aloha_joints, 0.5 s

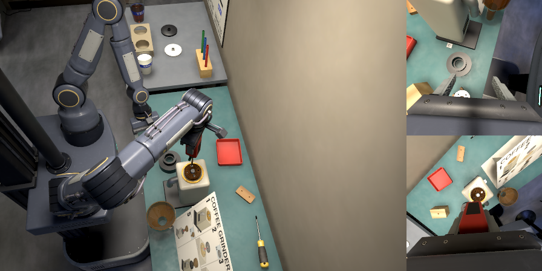R joints 3 30 38 88 -34 82 -103, 456 -101 374, -1 0 -100, -57 -82 0, 42. L joints -2 35 6 137 28 3 79, 313 68 148, 9 -43 -90, -98 -19 0, 84. Torso joints 576. Base. Camera 338 -600 1281, 15 50 -85, 98 -20 5
[-0.029, 0.603, 0.107, 2.399, 0.491, 0.052, 1.373, 0.76, 0.044, 0.517, 0.655, 1.529, -0.597, 1.437, -1.806, 0.38, 0.576, 0.000, 0.000, 0.000]

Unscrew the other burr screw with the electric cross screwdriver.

[-0.032, 0.600, 0.104, 2.398, 0.491, 0.056, 1.374, 0.76, 0.048, 0.522, 0.651, 1.541, -0.601, 1.420, -1.804, 0.29, 0.575, 0.000, 0.000, 0.000]
